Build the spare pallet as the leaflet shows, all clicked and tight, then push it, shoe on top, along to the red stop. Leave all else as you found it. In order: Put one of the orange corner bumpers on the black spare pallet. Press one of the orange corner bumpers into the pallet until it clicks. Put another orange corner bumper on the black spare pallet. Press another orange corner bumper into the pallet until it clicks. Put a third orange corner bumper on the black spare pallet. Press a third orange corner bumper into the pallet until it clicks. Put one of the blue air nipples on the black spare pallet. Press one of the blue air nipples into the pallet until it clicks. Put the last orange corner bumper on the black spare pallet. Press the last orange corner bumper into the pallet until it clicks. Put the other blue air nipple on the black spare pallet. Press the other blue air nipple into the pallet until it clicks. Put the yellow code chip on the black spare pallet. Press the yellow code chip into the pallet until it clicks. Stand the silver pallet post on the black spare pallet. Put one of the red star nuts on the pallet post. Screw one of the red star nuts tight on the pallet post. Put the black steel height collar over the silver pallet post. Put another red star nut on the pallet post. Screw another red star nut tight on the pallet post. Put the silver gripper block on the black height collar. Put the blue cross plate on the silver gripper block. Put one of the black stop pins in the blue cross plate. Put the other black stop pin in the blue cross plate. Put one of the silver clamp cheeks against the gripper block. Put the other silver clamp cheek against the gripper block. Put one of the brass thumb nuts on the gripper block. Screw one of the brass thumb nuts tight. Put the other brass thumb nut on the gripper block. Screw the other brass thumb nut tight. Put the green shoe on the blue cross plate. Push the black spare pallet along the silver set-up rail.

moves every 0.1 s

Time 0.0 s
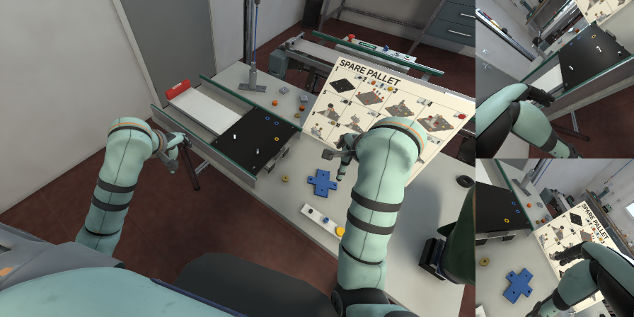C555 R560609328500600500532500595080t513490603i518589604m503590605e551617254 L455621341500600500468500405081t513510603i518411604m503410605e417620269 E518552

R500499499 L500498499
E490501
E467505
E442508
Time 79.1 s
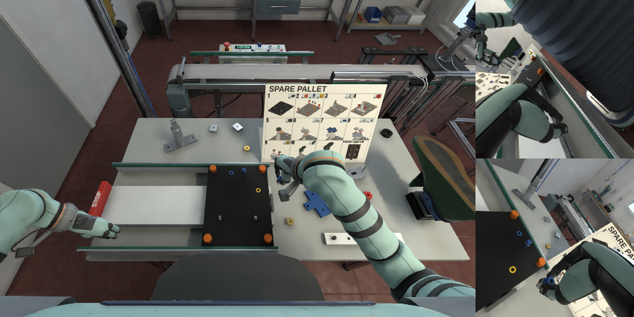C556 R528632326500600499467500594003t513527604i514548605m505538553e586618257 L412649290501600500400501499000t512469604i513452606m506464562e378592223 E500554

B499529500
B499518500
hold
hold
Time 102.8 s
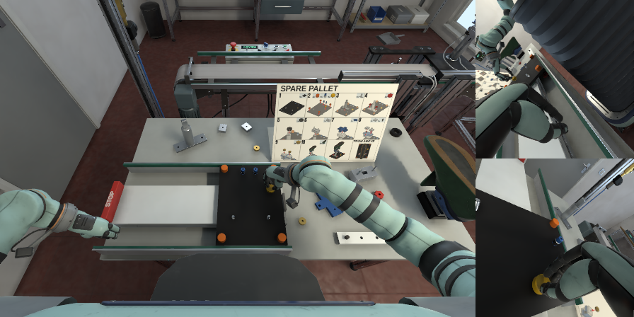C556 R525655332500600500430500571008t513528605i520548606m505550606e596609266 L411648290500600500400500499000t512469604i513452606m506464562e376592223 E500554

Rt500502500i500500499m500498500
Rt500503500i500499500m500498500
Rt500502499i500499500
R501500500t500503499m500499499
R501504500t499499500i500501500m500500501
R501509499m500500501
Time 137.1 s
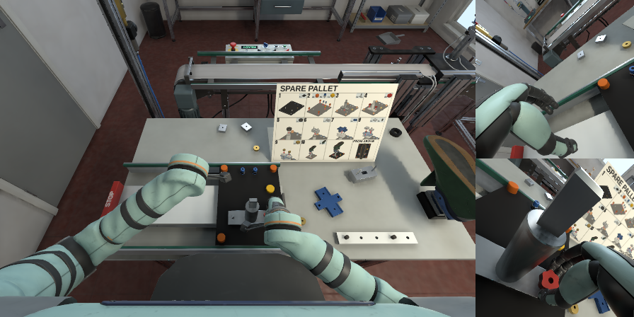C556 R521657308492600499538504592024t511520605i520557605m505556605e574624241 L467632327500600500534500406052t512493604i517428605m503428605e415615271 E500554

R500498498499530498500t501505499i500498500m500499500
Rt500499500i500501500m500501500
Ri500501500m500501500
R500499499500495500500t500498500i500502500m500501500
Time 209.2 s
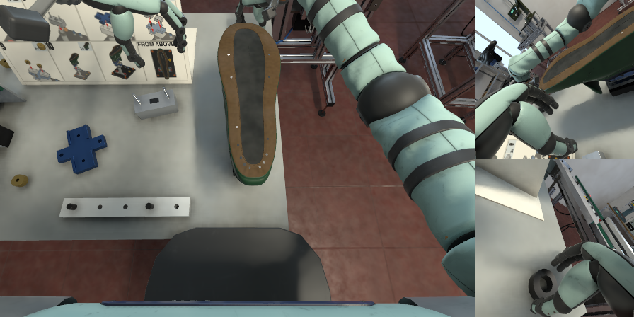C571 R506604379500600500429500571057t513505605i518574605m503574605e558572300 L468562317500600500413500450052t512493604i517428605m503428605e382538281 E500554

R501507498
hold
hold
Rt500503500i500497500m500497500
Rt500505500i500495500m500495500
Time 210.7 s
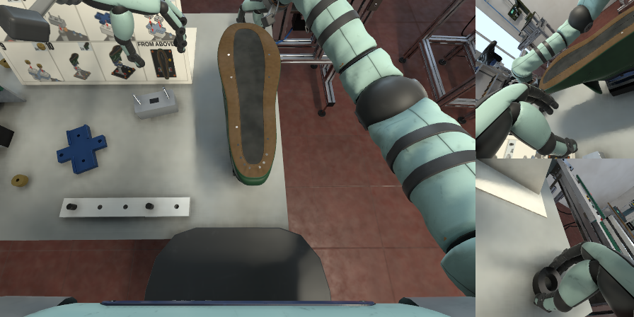C571 R506606378500600500429500571039t513513604i518564605m503565605e558573299 L468562317500600500413500450052t512493604i517428605m503428605e382538281 E500554

Rt501517497i499488498m500493499
Rt501514498i499490499m500494499
Rt501511498i499492499m500495499
hold
hold
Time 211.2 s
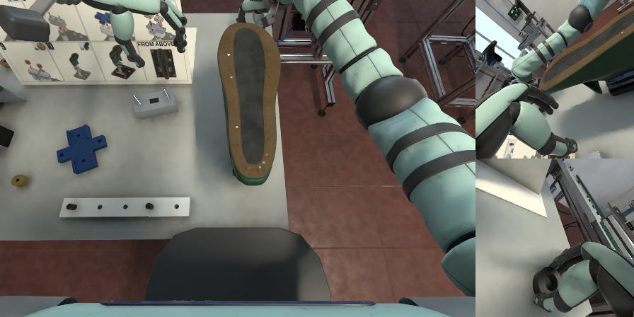C571 R506606378500600500429500571038t513513604i518564605m503564605e558573299 L468562317500600500413500450052t512493604i517428605m503428605e382538281 E500554

hold
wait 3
R502485499
R504472501500499500500
R514465504500498500500
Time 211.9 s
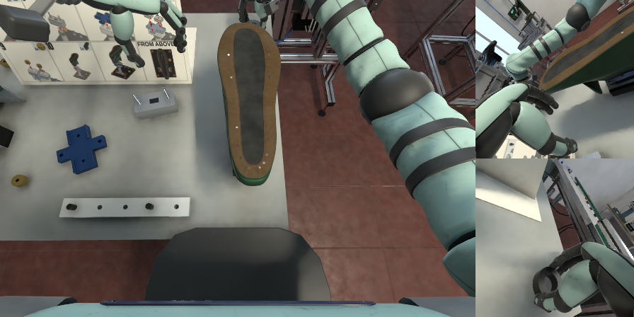C571 R508599379500600500428500570038t513513604i518564605m503564605e558570300 L468562317500600500413500450052t512493604i517428605m503428605e382538281 E500554

R525461506500498500500t500513498m501495499
R535464500500497500500t500515498i499491498
R541470490500497500500t500516498i499489498m501494499
R542476480500496500500t501517497
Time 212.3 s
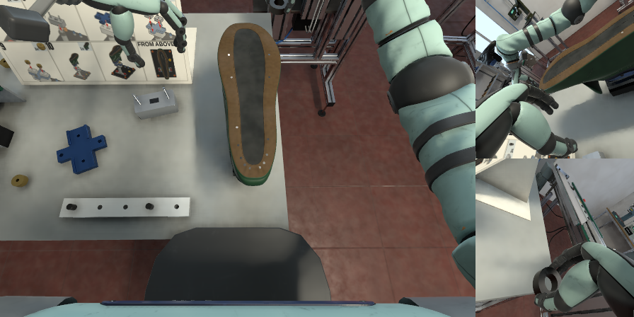C571 R523584378500600500426500567038t512513604i517564605m503564605e567565301 L468562317500600500413500450052t512493604i517428605m503428605e382538281 E500554

R540481471499496500500
R537486464499496500500
R534489460499495500500
R531492458499495500500
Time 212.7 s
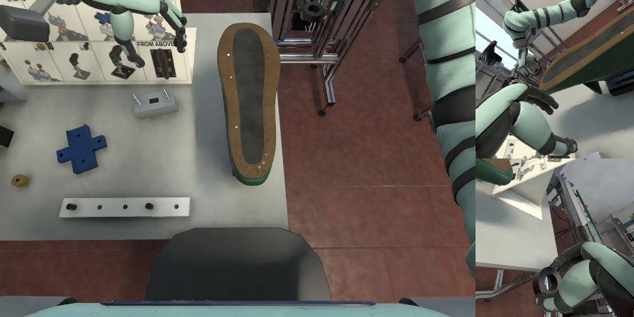C571 R539579362500600501421500561038t513513604i517564605m504564605e586570294 L468562317500600500413500450052t512493604i517428605m503428605e382538281 E500554

R528494456499495500500
R526496454498495500500
R524498453498495500500
R523499452498495500500
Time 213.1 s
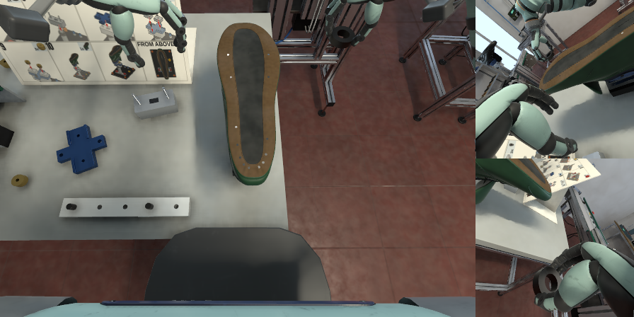C571 R550578342500600501417500556038t513513604i517564605m504564605e603573281 L468562317500600500413500450052t512493604i517428605m503428605e381538281 E500554

R521501451498496500500
R519504451499496500500e527506463
R518506453499496500500e522508462
R514510461e516509467
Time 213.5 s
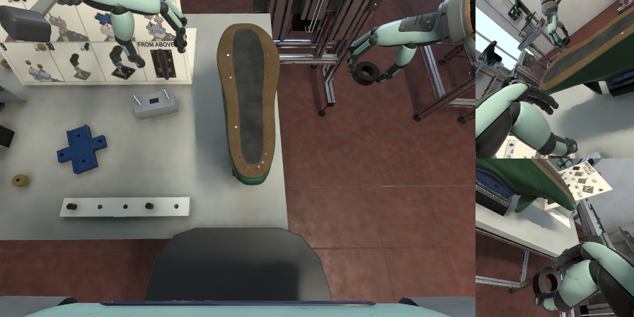C571 R559581322500600501414500551038t513513604i517564605m504564605e615575265 L468562318500600500413500450052t512493604i517428605m503428605e381539281 E500554

R509513472498499500500
R504509485498499500500
hold
hold
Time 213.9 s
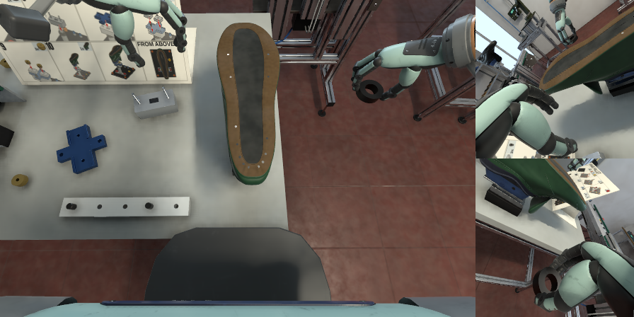C571 R560584317500600500414500550038t513513604i517564605m504564605e618578257 L468562318499600500413500450052t512493604i517428605m503428605e381538281 E500554

hold
hold
hold
R499499499
hold
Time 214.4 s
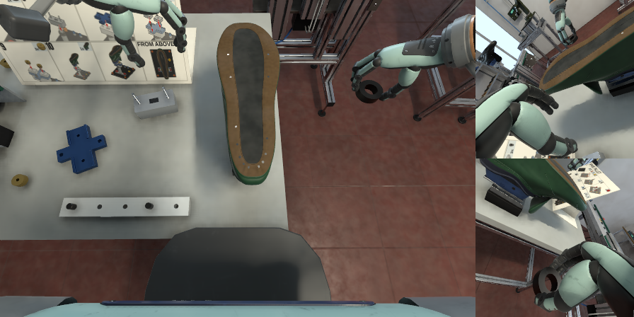C571 R560584317500600499414501550038t513513604i517564605m504564605e618577257 L468562318499600500413500450052t512493604i517428605m503428605e381538281 E500554

hold
R499498499
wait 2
R500496499e501495500 L500497499
R500491498e507480496 L500491498e501491498
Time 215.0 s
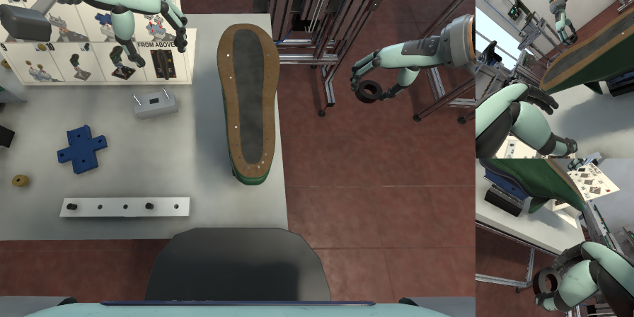C571 R560584317500600499414501550038t513513604i517564605m504564605e619577257 L468562318499600500413499450052t512493604i517428605m503428605e382539281 E500554

R499485498501500500500e510466493 L500485497501500500500e501483495
R500479497e508460492 L499480497e501478493
R500475498e506458493 L499476497e502475493
R500472499e504457495 L500472498e503473494
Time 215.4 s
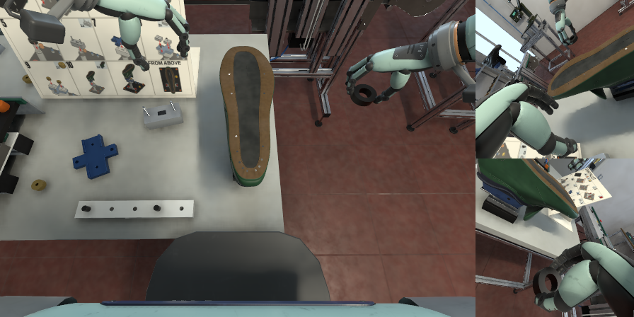C568 R560585323500600500414500550038t513513604i517564605m504564605e623570260 L468563323499600501413500450052t512493604i517428605m503428605e382539284 E500554

R500472499e502461496 L500473500e504474495
R500475499e500466497 L499475500e503476495
R499479499e499472497 L499480499e502479494
R499478499501500500500e499473497 L500479499501500500500e503479495
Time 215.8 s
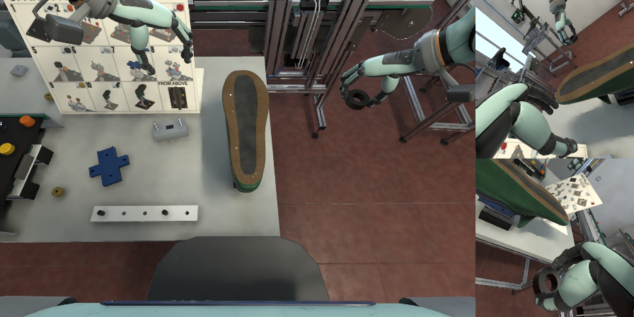C565 R560587329500600500414500550038t513513604i517564605m504564605e623566264 L468565330499600501413500450052t512493604i517428605m503428605e383539288 E500554

R500478499e498475498 L500479499e503479496
R500479499e498476499 L499480499e503480496
R499481499e498477499 L499481499e503482496
R499481499e498477499 L500481499e503482497
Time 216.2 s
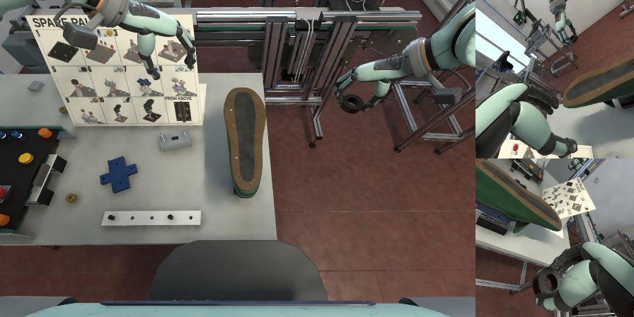C562 R560588334500600501414500550038t513513604i517564605m504564605e623564268 L468566335499600501413500450052t512493604i517428605m503428605e384540291 E500554

R500481499e498478499 L500481499e503482497
R500481499500500500500e497479499 L499482499500500500500e503482497
R499478500e497476500 L499480499e503480497
R499479499e498476500 L499480500e503480497
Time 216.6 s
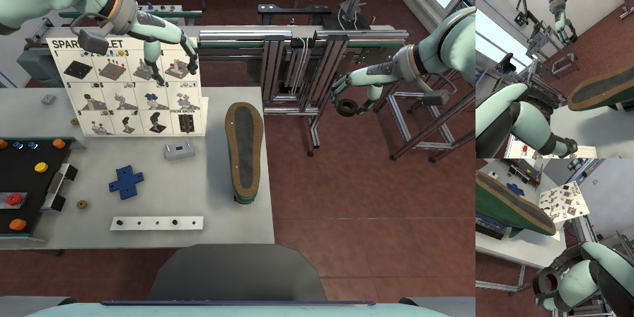C560 R560589339500600500414500550038t513513604i517564605m504564605e622563271 L468568340499600501413500450052t512493604i517428605m503428605e385541293 E500554

R500482499e498479499 L500482499e503482498
R500482500500500500500e498478500 L500482499e503482498
R500483499e498478500 L499484500499500500500e503483498
R500488499e498482499 L499489500e502486498
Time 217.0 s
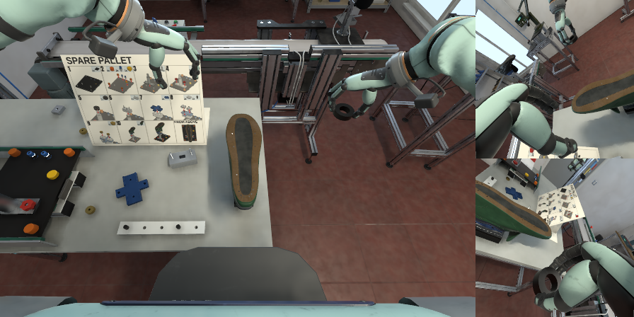C559 R560592342500600500413500550038t513513604i517564605m504564605e622562274 L468570343499600500413499450052t512493604i517428605m503428605e386541296 E500554

R499494499500500500500e498489500
hold
hold
Ri500489498m500493498
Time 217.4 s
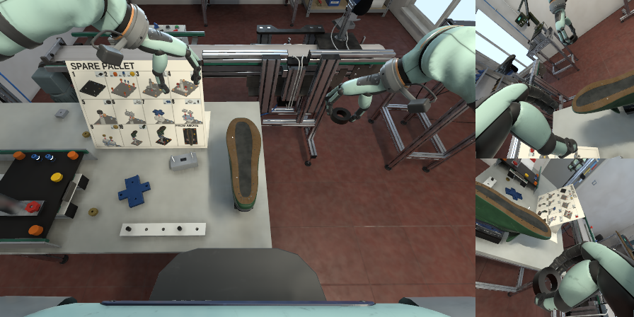C558 R560594343500600500414500550038t513513604i517564605m504564605e622562275 L468572344499600500413499450052t512493604i517428605m503428605e386542296 E500554

hold
R500497498500500500500
R500497498 B500503500
B500509500
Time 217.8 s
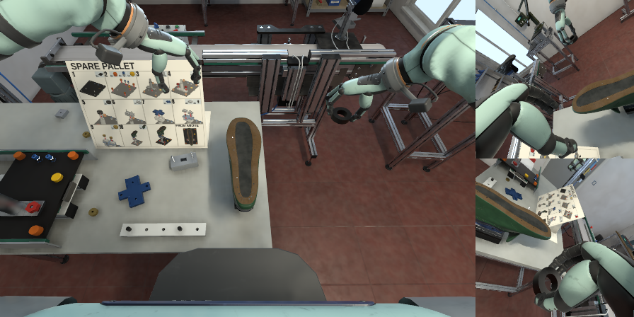C558 R560594343500600500414500550038t513513604i518563605m503564605e621562274 L467571344499600500413499450052t512493604i517428605m503428605e386541296 E500554

B500518500
B500526500
B501534499
B501541499
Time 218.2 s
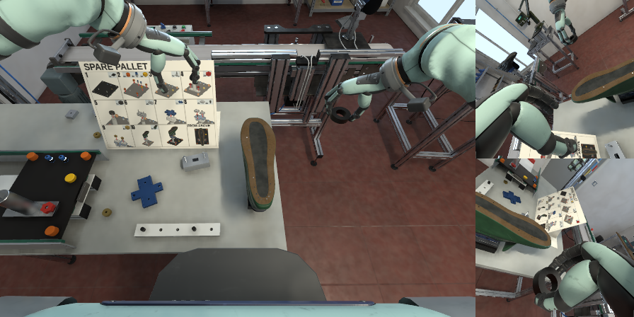C558 R559593343500600500413500550038t513513604i518563605m503564605e623561275 L467572344499600500413499450052t512493604i517428605m503428605e387542296 E500554

B500548500
B500554500
B501559499
B501563499
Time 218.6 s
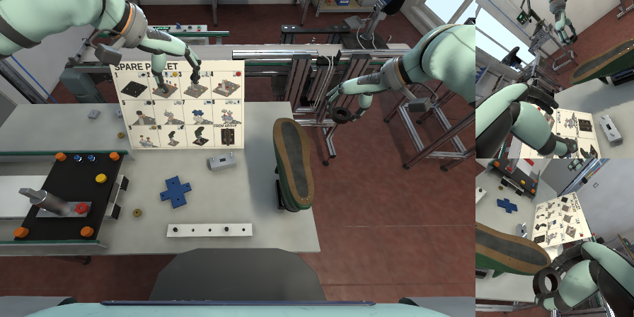C558 R560593343500600500414500550038t513513604i518563605m503564605e624561275 L467571344499600500413499450052t512493604i517428605m503428605e389541296 E500554

B501565500
B501567500
B501569499
B501568499
